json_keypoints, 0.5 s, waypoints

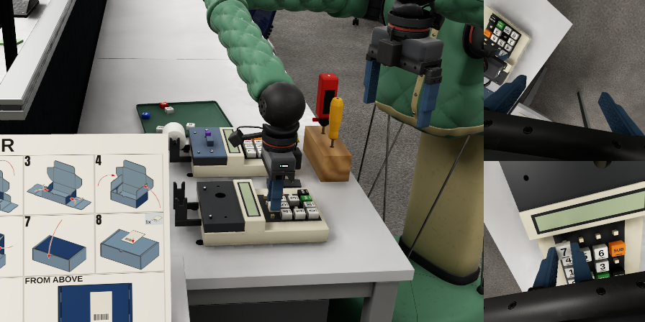R 765 231 77, 0 0 -100, -42 -91 0, 21. L 716 466 353, 0 0 -100, 0 100 0, 110. Base. Camera 1479 1145 711, -51 -74 -43, -84 55 5
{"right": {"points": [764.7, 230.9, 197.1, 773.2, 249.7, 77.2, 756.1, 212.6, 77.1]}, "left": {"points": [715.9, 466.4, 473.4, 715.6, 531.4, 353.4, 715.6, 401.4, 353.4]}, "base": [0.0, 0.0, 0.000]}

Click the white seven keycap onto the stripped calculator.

{"right": {"points": [765.1, 229.6, 187.8, 769.2, 238.9, 67.8, 760.9, 220.7, 67.8]}, "left": {"points": [715.6, 466.2, 473.5, 715.5, 531.4, 353.6, 715.5, 401.4, 353.5]}, "base": [0.0, -0.1, -0.001]}
